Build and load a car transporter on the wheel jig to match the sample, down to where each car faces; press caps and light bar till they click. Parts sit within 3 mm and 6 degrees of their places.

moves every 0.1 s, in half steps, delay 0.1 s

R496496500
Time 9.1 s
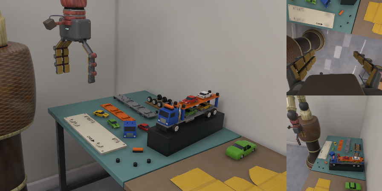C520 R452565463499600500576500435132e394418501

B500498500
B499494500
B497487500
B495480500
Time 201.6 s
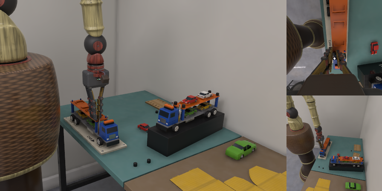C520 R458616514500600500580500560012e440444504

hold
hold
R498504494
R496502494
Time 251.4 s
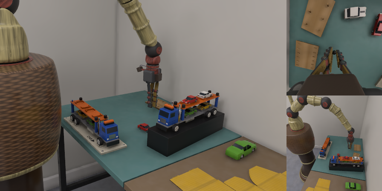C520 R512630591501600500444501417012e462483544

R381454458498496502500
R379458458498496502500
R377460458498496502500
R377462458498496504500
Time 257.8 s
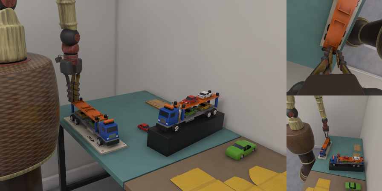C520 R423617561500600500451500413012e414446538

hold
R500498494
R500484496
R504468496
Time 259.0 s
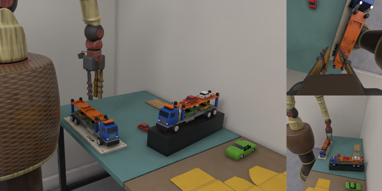C520 R452611554499600500445499416033e429442528

R625526470498514496500
R625528470498512498500
R625528472498512498500
R623530472500512498500
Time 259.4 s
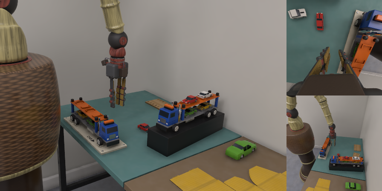C520 R478617549499600499438499422033e445450524

R613530476500510496500
R601530477500508496500
R583528481
R566528486498502496500
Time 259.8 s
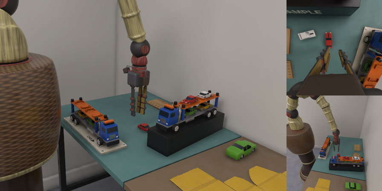C520 R501624544499600500432499426033e459459520

R542526491
R522520495
R508510498500500498500
hold
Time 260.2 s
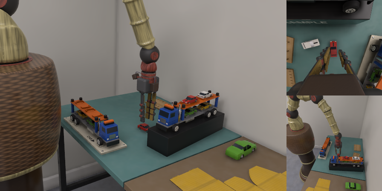C520 R509629542499600499432499427033e466466519

hold
R496498498
hold
hold
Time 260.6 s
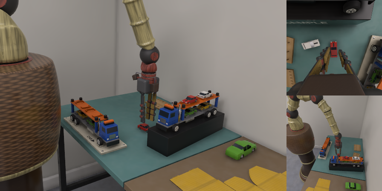C520 R509629542500600499432499427033e466467519

R496496500
hold
R496496500
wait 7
R498504502500500500515
R498512504
R498516504
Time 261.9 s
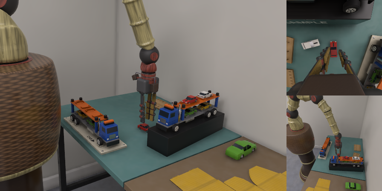C520 R509629542500600499432499427033e466467519

R498516502
R498520502
R496528500
R496532498
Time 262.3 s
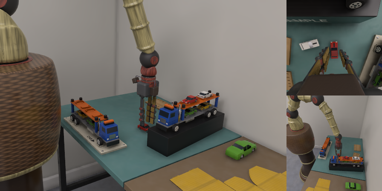C520 R509633543500600499432499427038e467471520

R498530498
R500518500
R498504500
hold
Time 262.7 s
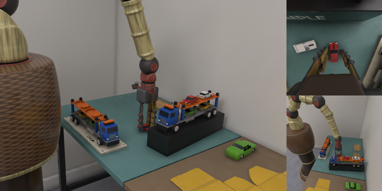C520 R509640543500600499432499427048e469476521

hold
hold
hold
R498496500500502500472
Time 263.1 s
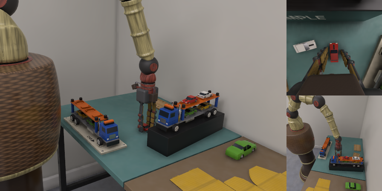C520 R509640543500600499432499427048e469476521

hold
hold
hold
hold
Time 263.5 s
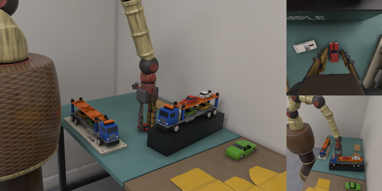C520 R509640543500600499431499427048e469476521

hold
hold
hold
hold
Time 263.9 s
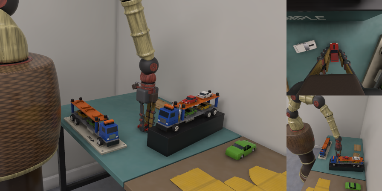C520 R509640543500600499431499427030e469476521

hold
R498490500
R496476498
R488458498
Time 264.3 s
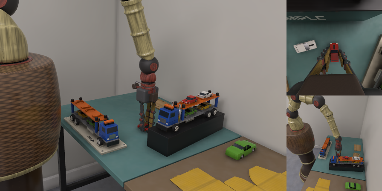C520 R509639543500600499431499427030e469476521

R472440493
R448428488500504500500
R423424482500508500500
R401428477500510500500
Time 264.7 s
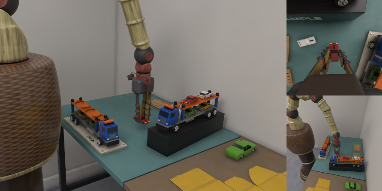C520 R502627541501600499430500429030e464465519

R389432474500512502500
R383440472500512502500
R381446472500514502500
R385456470500512504500
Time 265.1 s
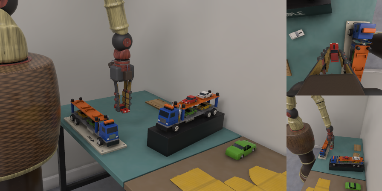C520 R479614536502600500425501434030e450448516

R391466473500510504500
R405482477500508502500
R423502480500506502500
R446518486
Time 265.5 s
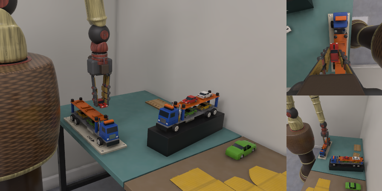C520 R458609531501600500420501440030e437439514

R472526493
R490520496
R498508496
hold
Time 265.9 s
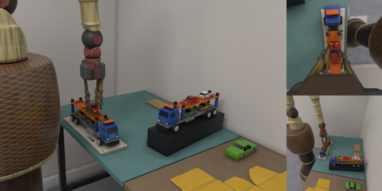C520 R452614530500600500420500440030e436442516

hold
hold
hold
hold
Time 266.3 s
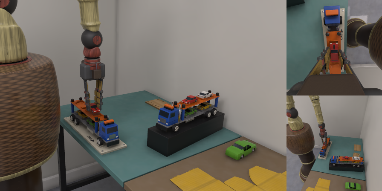C520 R452613530500600500420500440030e436442516

hold
R502498498
hold
hold
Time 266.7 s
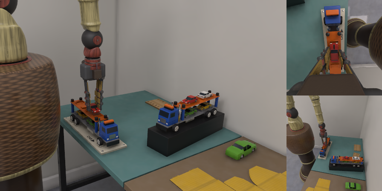C520 R453614530500600500420500440030e436442516

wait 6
R498498498
R498500496
R498502496
R500504496
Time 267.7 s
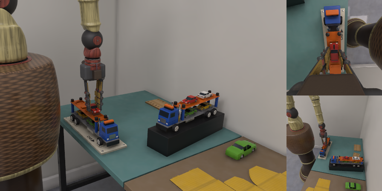C520 R453614530500600500420500440030e437442516

R500506498
R500508498
R498508498
R498508498
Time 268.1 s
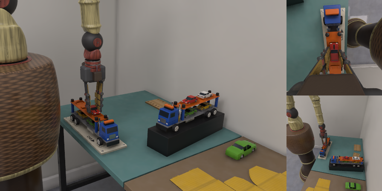C520 R453616530500600500420500440030e438444517

R500506498
R500502498
hold
hold
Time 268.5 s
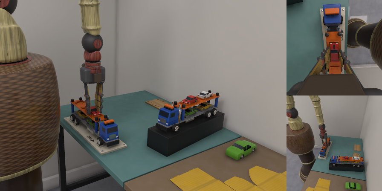C520 R453617530500600500420500440030e438445518

R500498498500500500510
R500498498500500500509
hold
R498496498
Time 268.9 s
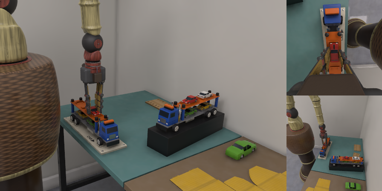C520 R453617530500600499420499440031e438445518

R498484498
R500470498
R502456498
R506450500500498500500
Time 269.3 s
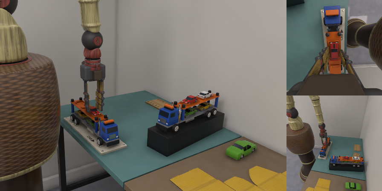C520 R453614530500600500420500440039e437443516

R524452507500494500500
R548462516500486500500
R573482526500470500500
R593498533500450500500
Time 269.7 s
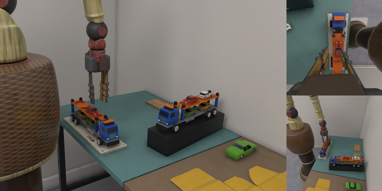C520 R459605532501600500424500435039e434436513

R597510533500434500500
R593514529500426500500
R587518527500422500500
R585520527500420498500
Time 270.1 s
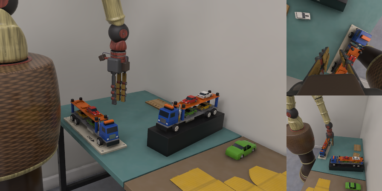C520 R477607538499600500456500410039e444441515

R583522529500420498500
R583522531500420498500
R585522531500420498500
R585524529502422498500
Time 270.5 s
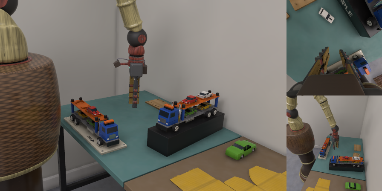C520 R497613545499600499520500402039e454450518

R583526529502422498500
R583526529502422498500
R585528529500430496500
R585530529500442496500
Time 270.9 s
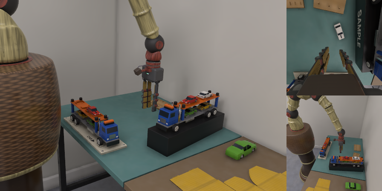C520 R513618550499600500564501423039e464461521

R573532526500458498500
R557530522502476498500
R538526513502490498500
R520520507
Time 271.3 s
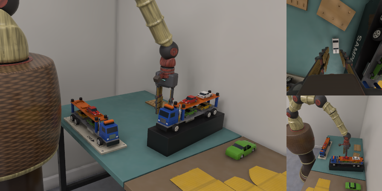C520 R530627556499600500585501448039e472474523

R506508504
hold
R496496500500500498500
hold
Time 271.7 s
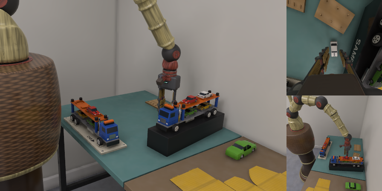C520 R532629557500600500585500448039e474478524

hold
hold
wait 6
R496494500
hold
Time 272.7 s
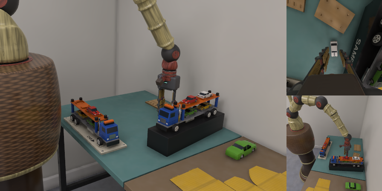C520 R532629557500600500585500448039e474478524

hold
hold
R496504500500500500509
R496512500
R496518500
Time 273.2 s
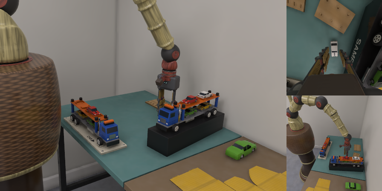C520 R531630557500600500585500448039e474478524

R498518500500500498500
R498522500
R496526500
R496530500
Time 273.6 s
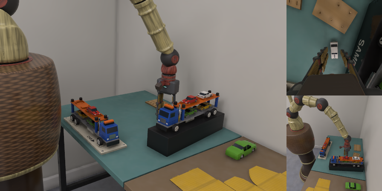C520 R532634557500600500585500448048e474482525

R498528500
R496518500
R498504500
hold
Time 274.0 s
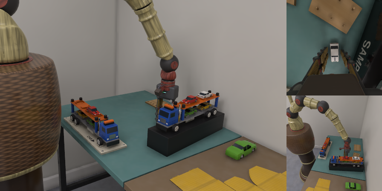C520 R531640557500600500585500448048e476487525

hold
R496496498500500500473
R498496500
R498496500
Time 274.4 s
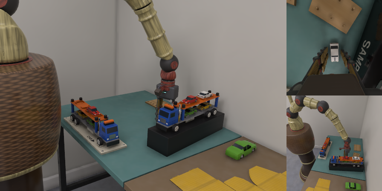C520 R531640557500600500585500448048e476487525

hold
hold
hold
hold
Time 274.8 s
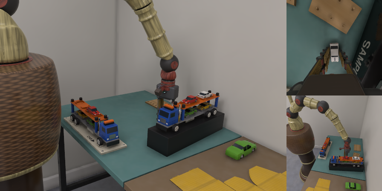C520 R531640557500600500585500448030e476487525

hold
hold
hold
R496494500
R494482500
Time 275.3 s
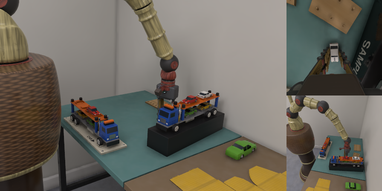C520 R531640557500600500585500448030e476487525

R488468500
R466456497500506500500
R438452494500514500500
R412448493500530500500
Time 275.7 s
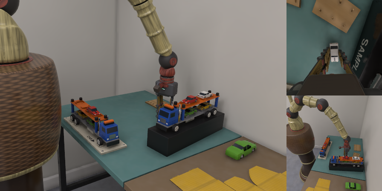C520 R529635557500600500585500447030e473481525

R394446493500548502500
R386452492500566502500
R388458492500576502500
R390462493500582504500
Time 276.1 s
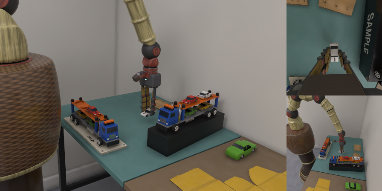C520 R509625556502600500564499423030e463465525

R390464491500582504500
R390464491500582502500
R390464491500582502500
R390464493500582502500
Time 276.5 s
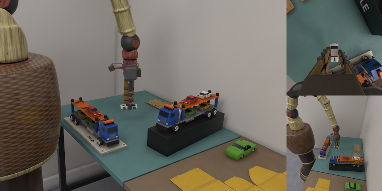C520 R486618554501600500510500401030e450453526

R392464493502582502500
R390466491502582502500
R388470490502580502500
R388478490500568504500
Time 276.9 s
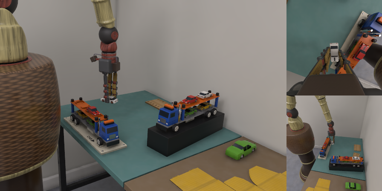C520 R464611553502600500453501412030e437444526

R394486493500554504500
R410502493500536504500
R430514494500520502500
R458524495500508502500
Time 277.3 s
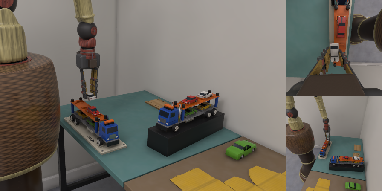C520 R444608552501600499424500435030e424439527

R480526497
R494516498
hold
hold
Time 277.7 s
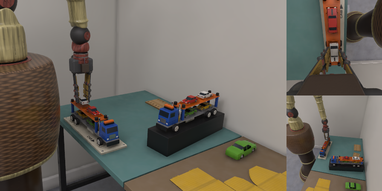C520 R436614551500600499420499440030e423443531

hold
hold
hold
R502498496
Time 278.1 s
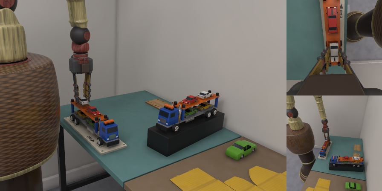C520 R436613551500600499420500440030e423442531

R504498496
hold
hold
hold
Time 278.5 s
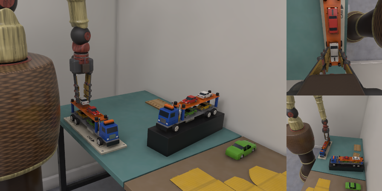C520 R436614551500600499420500440030e423443531

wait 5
R500498498
R500500498500502500500
R500502498
R500506496
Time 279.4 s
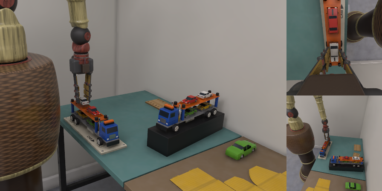C520 R436614551500600499420500440030e423443531

R500508496
R500508496
R500508498
R500508496
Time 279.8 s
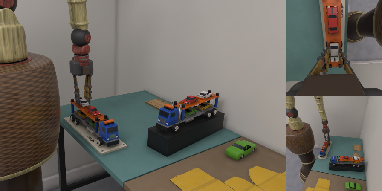C520 R436616551500600499420499440030e424444532

R500506496
hold
hold
R500500496500500500540
